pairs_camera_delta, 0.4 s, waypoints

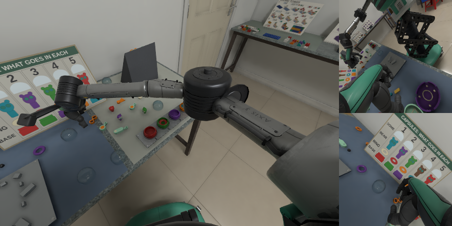R -349 35 500, -3 65 76, -80 -47 37, 20, tips 16 22 107, 17 71 108, 6 44 74, -10 40 66, -21 39 60. L -586 336 228, -4 64 77, -91 29 -29, 29, tips 16 -17 107, 16 -77 107, 6 -44 74, -10 -40 66, -21 -39 59. Base. Head -14 42. Camera 489, 3 -65 -76

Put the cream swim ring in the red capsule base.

R: position x=+1 y=+0 z=+0 grip=-1 thumb thumb_x=+0 thumb_y=+0 thumb_z=+0 middle middle_x=+0 middle_y=+0 middle_z=-1 ring ring_x=+0 ring_y=+0 ring_z=+0 little little_x=+0 little_y=+0 little_z=+0 | L: position x=+1 y=-1 z=+0 grip=+1 thumb thumb_x=+1 thumb_y=+0 thumb_z=+0 index index_x=+0 index_y=+0 index_z=+0 middle middle_x=+0 middle_y=+0 middle_z=+0 ring ring_x=+0 ring_y=+0 ring_z=+0 little little_x=+0 little_y=+0 little_z=+0 | base forward=-19 left=+73 turn_left=+0.0
